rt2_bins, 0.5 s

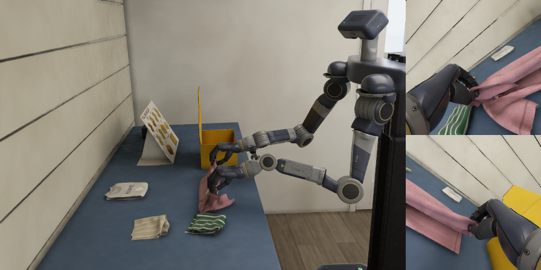R 652 -104 90, 57 -2 -82, 82 -2 57, 0, tips 16 42 123, 21 57 125, 4 55 125, -13 52 122, -28 54 109. L 658 164 90, 56 -2 -83, -83 2 -56, 2, tips 16 -40 123, 21 -57 126, 4 -56 125, -13 -51 122, -28 -52 109. Base. Camera 645 1570 728, 3 -96 -29, -100 -2 -4

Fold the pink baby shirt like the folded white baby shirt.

0 108 128 109 127 112 124 255 128 128 128 128 128 128 128 128 128 128 128 128 128 128 128 112 128 111 127 112 125 255 128 128 128 128 128 128 128 128 128 128 128 128 128 128 128 128 128 128
